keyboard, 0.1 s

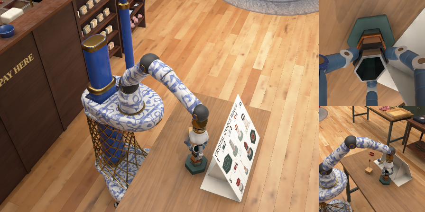R 145 1276 1052, 0 100 1, 93 0 -36, 44, tips 0 -30 146, 26 15 147, -26 15 146. Base. Camera 1387, -2 68 73, 100 3 0

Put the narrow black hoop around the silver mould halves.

> r1 x15 thumb 0 -17 6 index 20 12 11 middle -18 12 10
